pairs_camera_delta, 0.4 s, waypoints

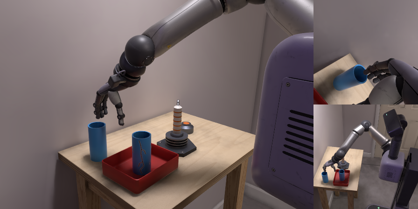R -122 34 686, -1 95 31, -80 -19 57, 67, tips 13 -1 105, 18 79 105, 4 79 106, -11 80 102. Base. Camera 380, 1 -95 -31

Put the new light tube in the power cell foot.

position x=-42 y=-5 z=+21 rotation rx=+0.2 ry=+0.2 rz=+0.5 grip=+1 thumb thumb_x=+0 thumb_y=-1 thumb_z=+0 index index_x=+0 index_y=+0 index_z=+0 middle middle_x=-1 middle_y=+0 middle_z=+0 ring ring_x=+0 ring_y=+0 ring_z=+0 | base forward=+0 left=+1 turn_left=+0.0
